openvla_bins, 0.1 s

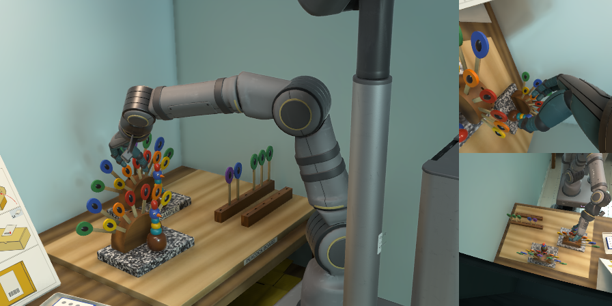R -207 25 1382, 28 68 68, -81 -21 55, 47, tips 12 9 105, 18 69 105, 4 69 105. Base. Camera 717, -2 -94 -35

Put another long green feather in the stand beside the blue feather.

142 125 140 122 127 132 148 128 128 128 128 128 128 128 128 128 128 128 128
